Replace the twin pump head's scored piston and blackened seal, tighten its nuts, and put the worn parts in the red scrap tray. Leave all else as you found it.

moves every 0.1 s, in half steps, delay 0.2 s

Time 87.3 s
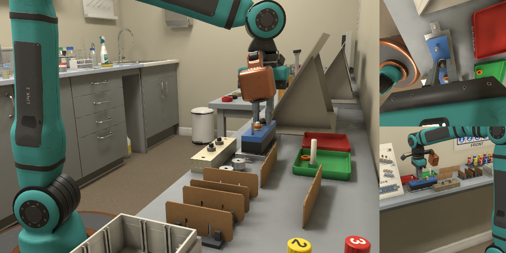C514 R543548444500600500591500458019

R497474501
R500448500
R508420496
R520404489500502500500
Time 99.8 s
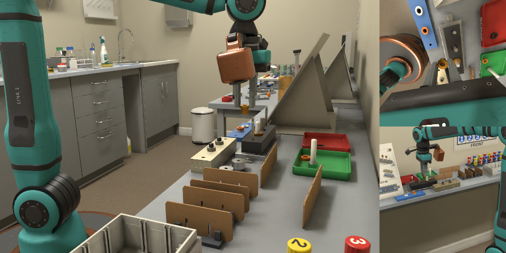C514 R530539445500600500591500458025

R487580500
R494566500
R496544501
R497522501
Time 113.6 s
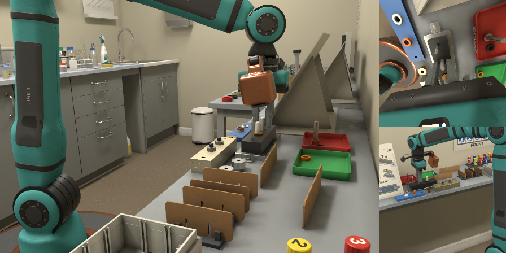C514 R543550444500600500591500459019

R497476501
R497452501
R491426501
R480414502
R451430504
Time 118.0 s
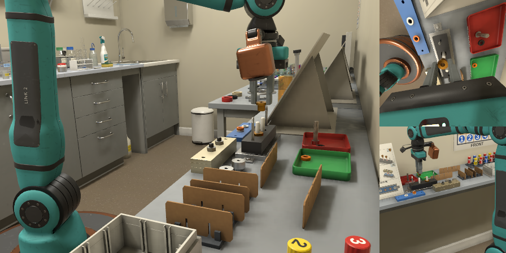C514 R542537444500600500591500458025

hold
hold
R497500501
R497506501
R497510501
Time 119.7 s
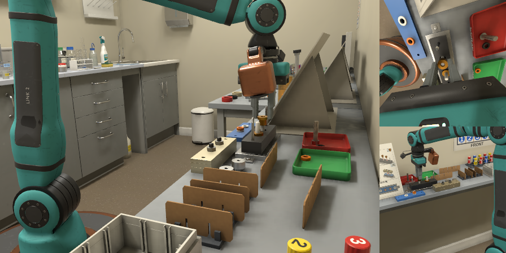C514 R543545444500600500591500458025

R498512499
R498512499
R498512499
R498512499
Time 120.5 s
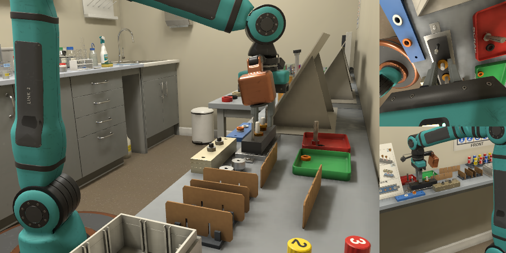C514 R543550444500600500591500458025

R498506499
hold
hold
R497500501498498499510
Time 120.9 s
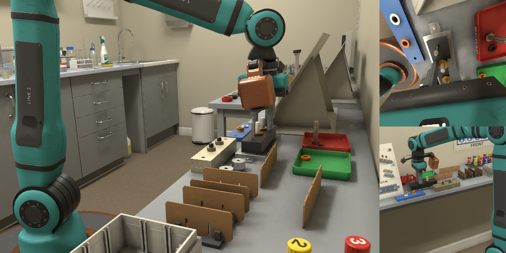C514 R543552444500600500591500458025

R497500501498498499509
hold
R498496499500500500500
R498484499
R498464499
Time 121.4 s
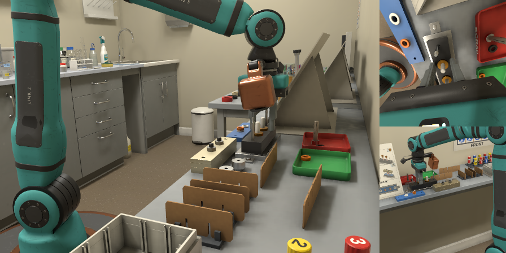C514 R543552445500600500591500459035

R497436503
R495414511
R487412534500500500523
R479430567
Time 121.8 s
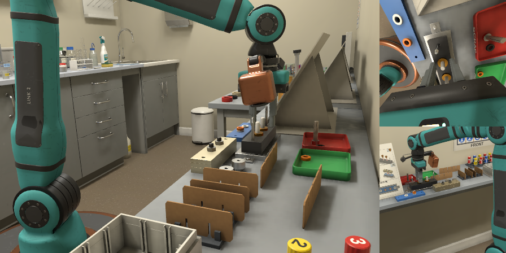C514 R543549445500600500591500458034

R472454598
R468476618
R467498620
R469520608
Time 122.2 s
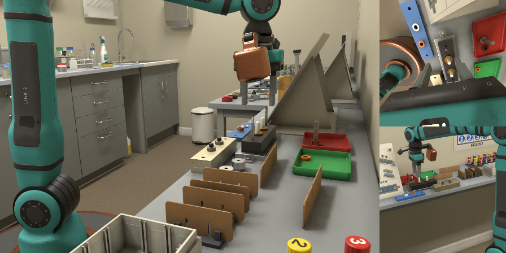C514 R541537452500600500591500458057

R476546583
R484568552
R492578527
R495576509
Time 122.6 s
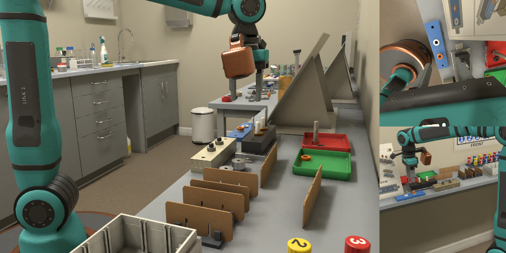C514 R536539469500600499591500458057

R497558503
R496536501
hold
hold
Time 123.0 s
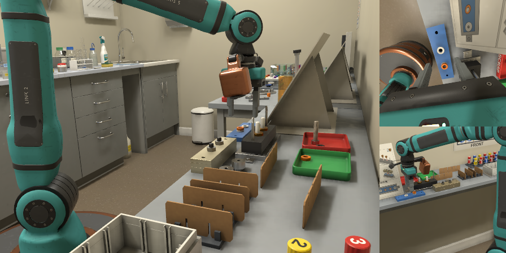C514 R535551472500600500591500458057

hold
hold
R498516499
R500534500501502498500
R500546500
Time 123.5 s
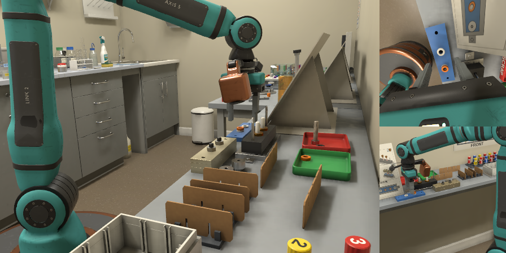C514 R535553472500600500591500458057

R500544500
R498530499
hold
hold
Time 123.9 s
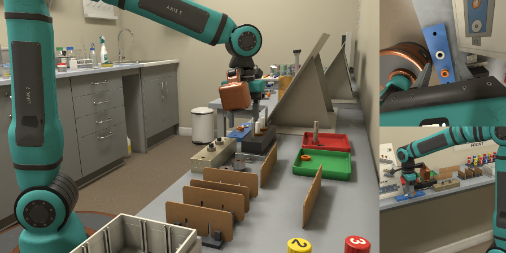C514 R535559472500600500591500458057

hold
hold
R498498499500500500477
hold
hold
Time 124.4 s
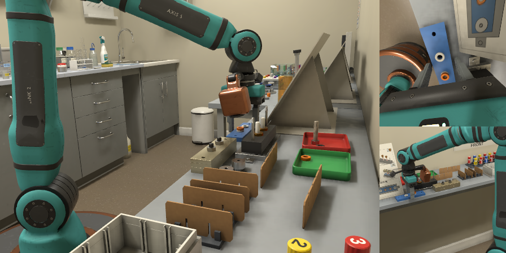C514 R535561472500600500591500458057

hold
R497486501
R497466501500498500500
R498438499
R497412495
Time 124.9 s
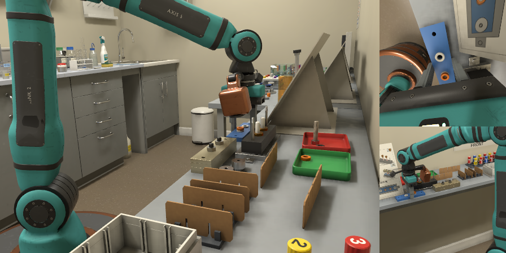C514 R535561472500600500591500458043

R501402477
R505404451
R507418425
R511434405
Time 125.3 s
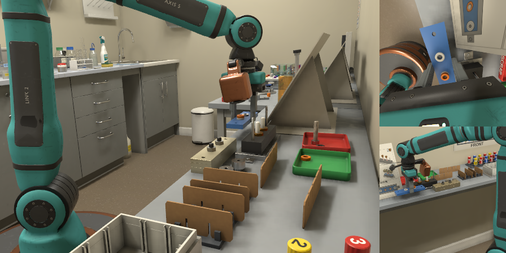C514 R535550471500600500591500458043

R512444395
R513450391
R511454390
R512464395
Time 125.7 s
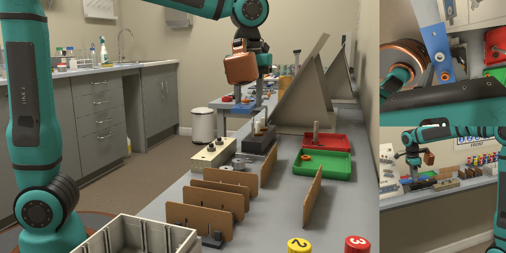C514 R537539459500600501591500458043

R508484413
R505510443
R501522471
R499520489
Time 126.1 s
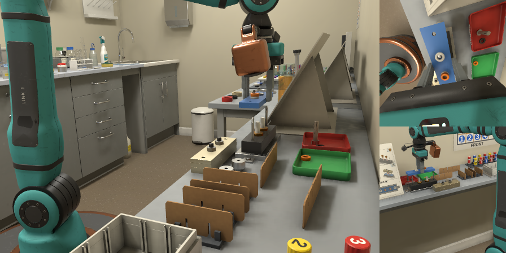C514 R540534443500600501591500458043

hold
hold
hold
hold
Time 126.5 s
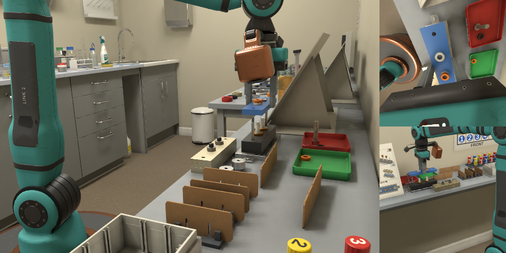C514 R540537439500600500591500458043

R497498501
R496502501
R496506501500502500500
R496510501
R498510499
R498512499
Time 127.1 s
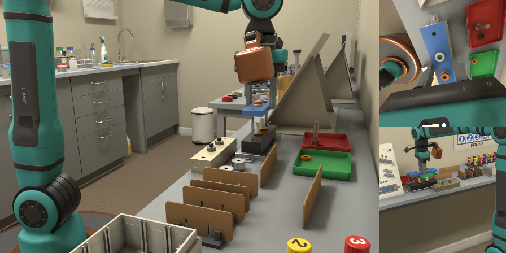C514 R540538439500600500591500458043

R498510499
R497512501
R497510501
R498508499
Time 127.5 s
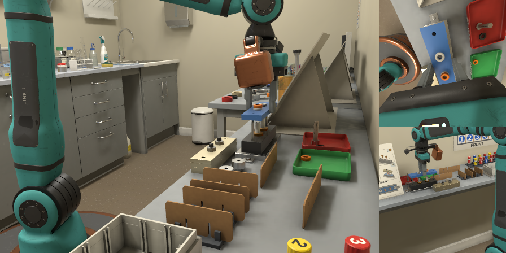C514 R540540439500600500591500458043

hold
hold
R498498499
R499498502
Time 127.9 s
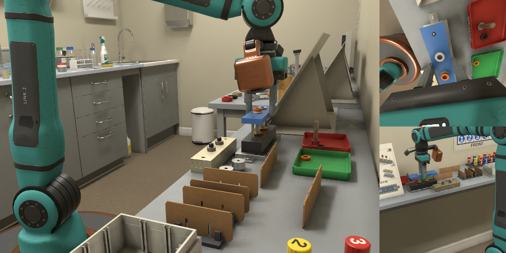C514 R540542439500600500591500458043

R499498504
R497498503
R496496501
hold
R496498499
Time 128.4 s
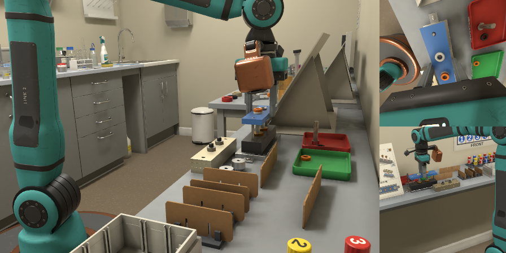C514 R540542439500600500591500458043

R498502499
R498506499
R498510499
R498512499
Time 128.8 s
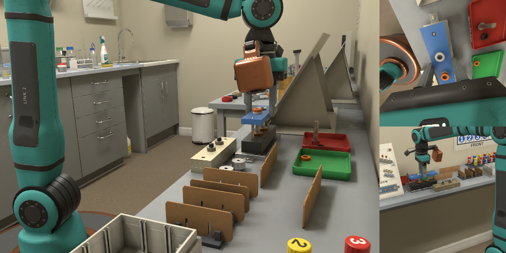C514 R540542439500600500591500458043

R498512499
R497512501
R497512501
R497512501
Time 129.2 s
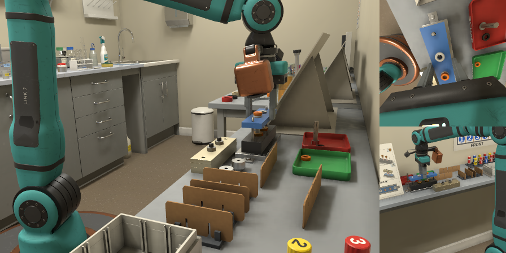C514 R540544439500600500591500458043

R498510499
R498510499
R496512499
R496512501
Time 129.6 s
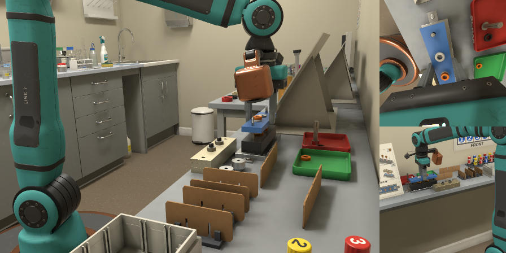C514 R540547439500600500591500458043

R496512501
R497510501
R498508499
hold
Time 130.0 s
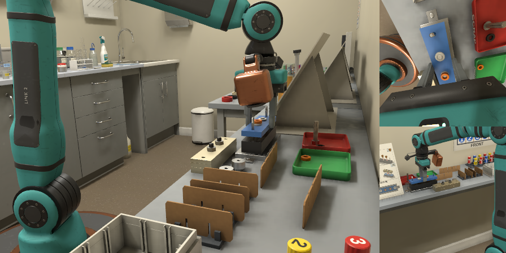C514 R540549439500600500591500458043

hold
R500498500
R499498502
hold
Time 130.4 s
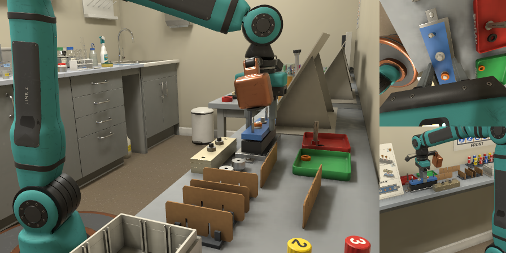C514 R540550439500600500591500458043

R497498503
R496496501
hold
R496496499
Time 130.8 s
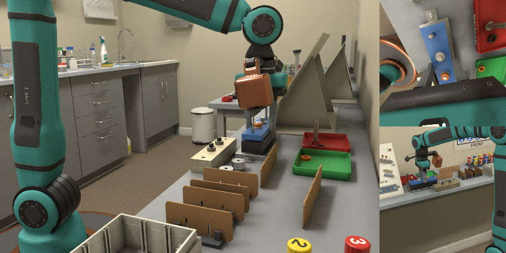C514 R540551439500600500591500458043

R498500499
R498502499
R498504499
R498504499
hold
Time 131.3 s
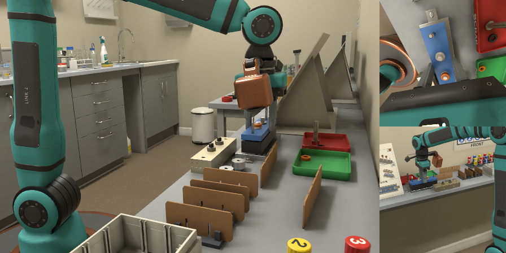C514 R540551439500600500591500458043

hold
R497500501
hold
R498496499
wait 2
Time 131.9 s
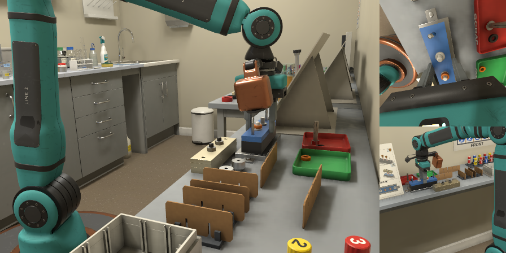C514 R540552439500600500591500458043

hold
R497498501500500500511
hold
hold
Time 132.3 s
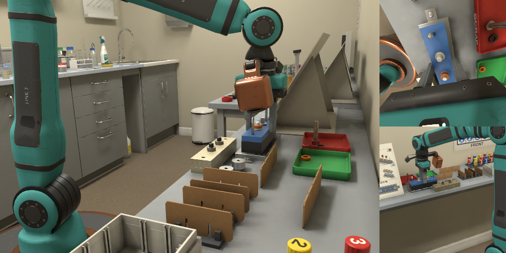C514 R540552439500600500591500458043

hold
R498488499
R498464499
R499436496500492500500
R506408487498478499500
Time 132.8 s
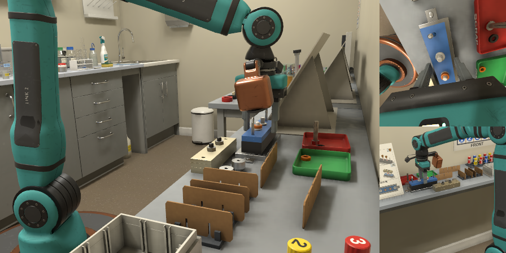C514 R540551439500600500591500458054

R515406471497452501477
R530430451496418501500
R542468433496390501500
R550502421494370500500
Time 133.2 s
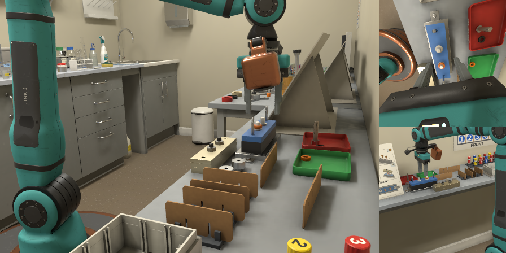C514 R542539437500600499596500471044

R553524418494364498500
R553534416493360496500
R553540418495362496500
R548550427495374494500
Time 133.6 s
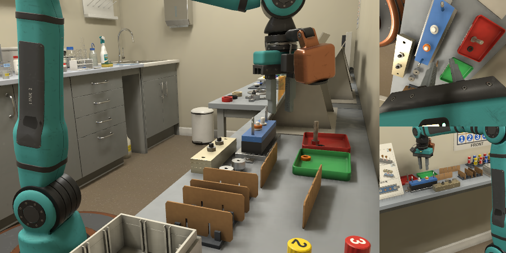C514 R550539425501600497593500536031

R541562437495394494500
R526572458497428495500
R512570476
R503550490
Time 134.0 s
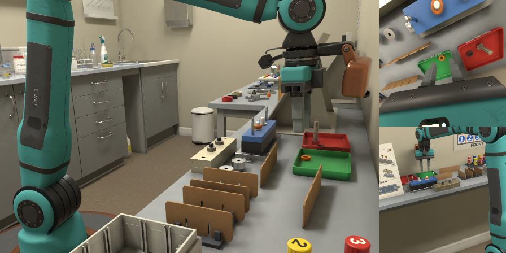C514 R558547414505600497552500585031

hold
hold
R497500501
hold
